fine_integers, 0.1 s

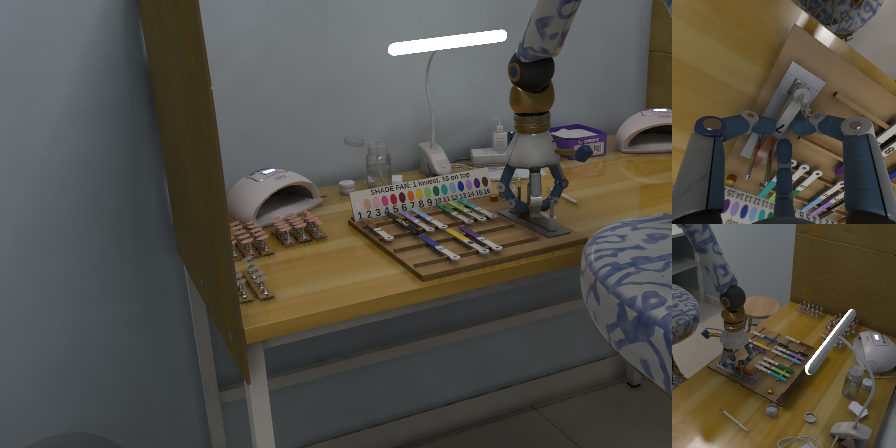R 470 60 36, 0 -3 -100, -10 99 -3, 20, tips 0 -18 132, 15 9 132, -15 9 132. Base. Camera -647 690 477, 92 -22 -33, -26 -96 -8
47031,5982,3642,1545,-31356,509,2016,0,-1837,13227,1536,932,13230,-1530,931,13214,0,0,0

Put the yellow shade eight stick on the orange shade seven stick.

47010,6187,4318,1545,-31356,509,2059,0,-1813,13208,1554,930,13224,-1548,930,13208,0,-14,-1
